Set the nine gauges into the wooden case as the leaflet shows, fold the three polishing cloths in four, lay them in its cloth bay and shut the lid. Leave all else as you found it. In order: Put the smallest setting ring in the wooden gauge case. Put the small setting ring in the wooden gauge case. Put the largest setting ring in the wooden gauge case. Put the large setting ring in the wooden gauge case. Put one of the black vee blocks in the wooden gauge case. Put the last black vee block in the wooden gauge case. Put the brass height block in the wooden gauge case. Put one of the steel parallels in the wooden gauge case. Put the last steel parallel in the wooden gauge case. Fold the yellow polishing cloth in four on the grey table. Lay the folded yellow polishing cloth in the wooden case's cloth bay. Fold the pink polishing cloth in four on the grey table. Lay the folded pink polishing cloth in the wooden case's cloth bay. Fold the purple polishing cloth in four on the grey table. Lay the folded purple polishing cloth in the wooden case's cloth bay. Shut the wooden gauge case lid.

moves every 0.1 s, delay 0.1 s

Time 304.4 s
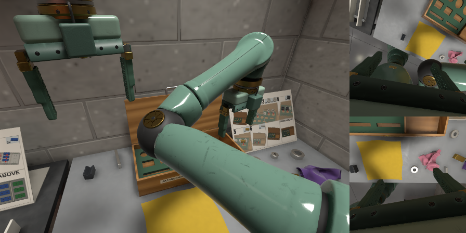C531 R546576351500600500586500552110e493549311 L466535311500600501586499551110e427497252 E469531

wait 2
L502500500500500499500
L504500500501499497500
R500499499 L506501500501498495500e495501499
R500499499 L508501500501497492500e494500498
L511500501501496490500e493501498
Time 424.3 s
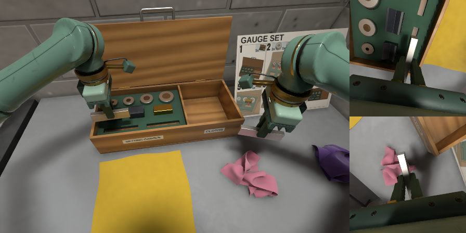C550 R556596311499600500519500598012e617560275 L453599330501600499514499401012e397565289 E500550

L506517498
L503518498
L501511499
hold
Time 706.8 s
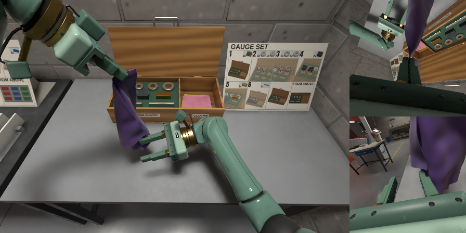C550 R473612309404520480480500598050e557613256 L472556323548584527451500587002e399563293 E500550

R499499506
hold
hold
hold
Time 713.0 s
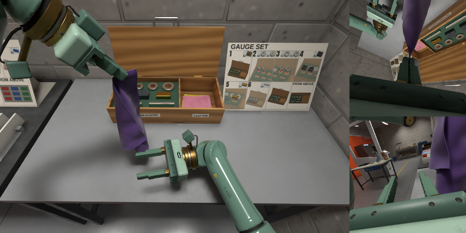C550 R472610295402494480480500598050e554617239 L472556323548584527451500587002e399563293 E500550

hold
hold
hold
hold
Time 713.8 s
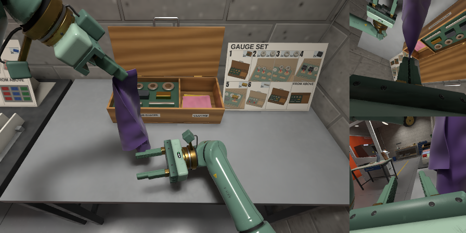C550 R472610295402494480480500598050e554617239 L472556323548584527451500587002e399563293 E500550

hold
hold
hold
hold
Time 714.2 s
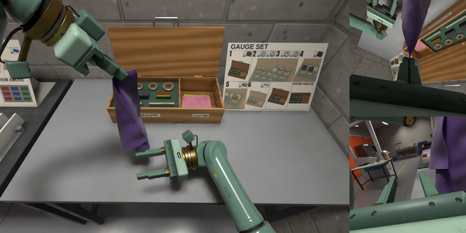C550 R472610295402494480480500598050e554617239 L472556323548584527451500587002e399563293 E500550

hold
hold
hold
hold
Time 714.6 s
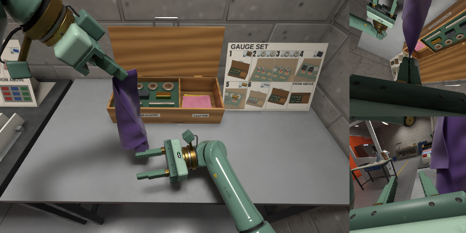C550 R472610295402494480480500598050e554617239 L472556323548584527451500587002e399563293 E500550

hold
hold
hold
hold
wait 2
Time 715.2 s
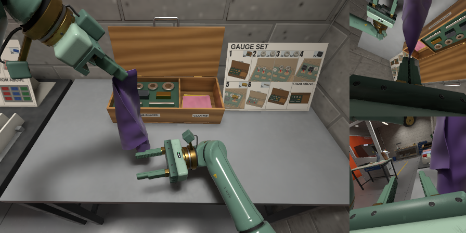C550 R472610295402494480480500598050e554617239 L472556323548584527451500587002e399563293 E500550

hold
hold
hold
hold
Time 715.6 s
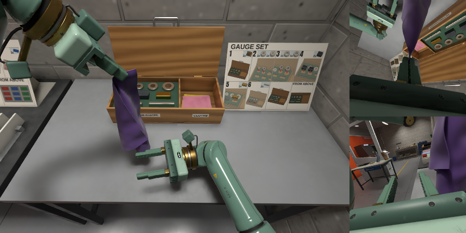C550 R472610295402494480480500598050e554617239 L472556323548584527451500587002e399563293 E500550

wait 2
R509500504500502498490 L500500501504500495500
R517500508500504495500 L500500503507499489500
R521500510500505494500 L500500504508499486500
R521500510501506494500e512500497 L500499504509499486500
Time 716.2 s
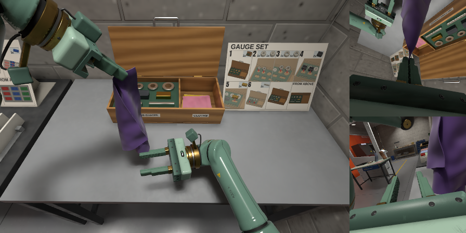C550 R476610297401499484484501599040e559617239 L472556324556577533450499587002e401573289 E500550

R521500511501506494500e511500497 L500499505509499486500
R521500510501506494500e512500498 L500499504509498487500e524540483
R521500511501505495500e514499500 L499499504509498487500
R521499511501505495500e514499500 L499499504509498486500
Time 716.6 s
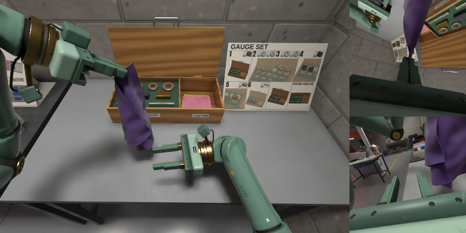C550 R485611301401507493493501600040e564617238 L471556326568559542448498586002e410590282 E500550

R521499511500506494500e513499500 L499499504508499486500
R520500509501505495500 L499498504508499487500
R513500505501503497500 L499498504509498487500
R505500502 L498498504509498486500
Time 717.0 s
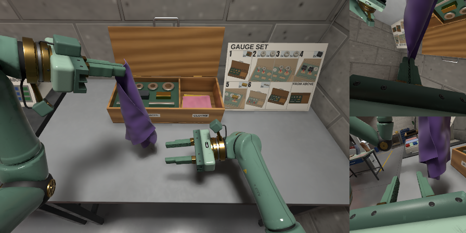C550 R494611306401515500500500600040e569617238 L471555328577539550446499584002e424603273 E500550

L498498503509498486500
L497498503508498487500
L498499502505499492500
hold
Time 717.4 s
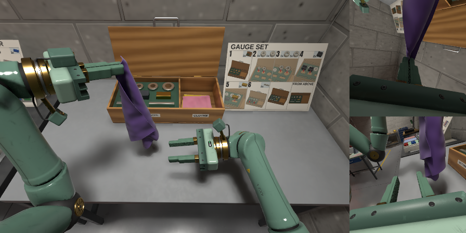C550 R494611306401515500500500600040e569617238 L470555329581518555444500583002e437609266 E500550

hold
hold
hold
hold
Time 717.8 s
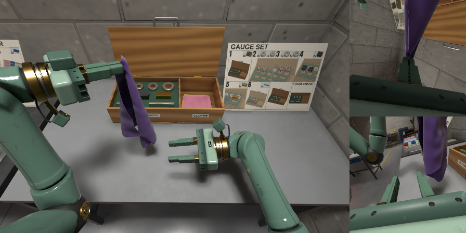C550 R494611306401515500500500600040e569617238 L469555329582517555444499583002e438609266 E500550

hold
hold
hold
hold
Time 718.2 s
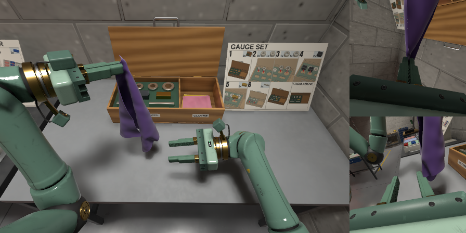C550 R494611306401515500500500600040e569617238 L470555329582517555444499583002e438609266 E500550

hold
hold
hold
hold
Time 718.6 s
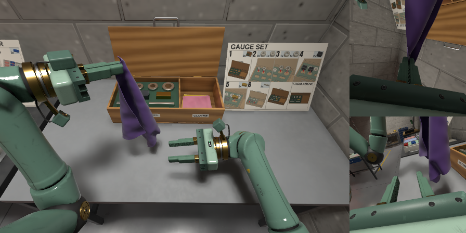C550 R494611306401515500500500600040e569617238 L470555329582517555444499583002e438609266 E500550

hold
hold
hold
hold
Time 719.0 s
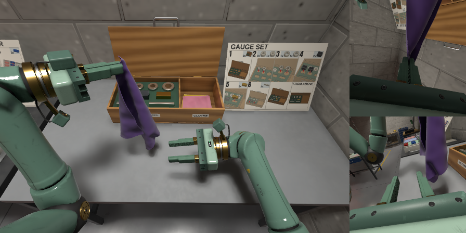C550 R494611306401515500500500600040e569617238 L470555329582517555444499583002e438609266 E500550

hold
hold
hold
hold
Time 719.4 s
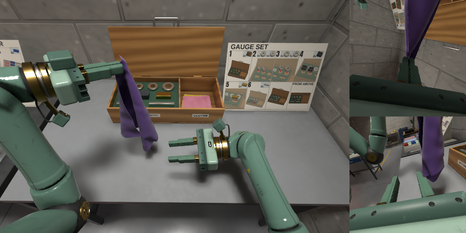C550 R494611306401515500500500600040e569617238 L470555329582517555444499583002e438609266 E500550

hold
hold
hold
hold
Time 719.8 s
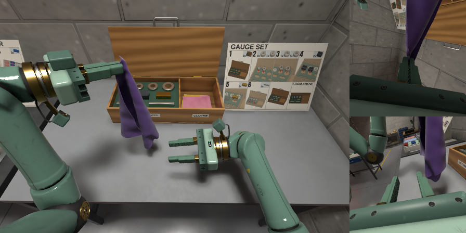C550 R494611306401515500500500600040e569617238 L470555329582517555444499583002e438609266 E500550

hold
hold
hold
hold
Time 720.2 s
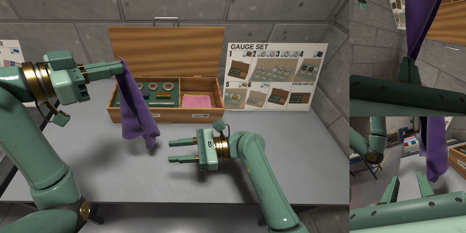C550 R494611306401515500500500600040e569617238 L470555329582517555444499583002e438609266 E500550

hold
hold
hold
hold
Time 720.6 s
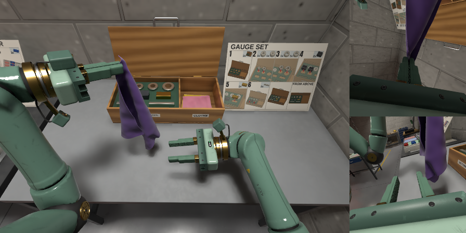C550 R494611306401515500500500600040e569617238 L470555329582517555444499583002e438609266 E500550

hold
hold
hold
hold
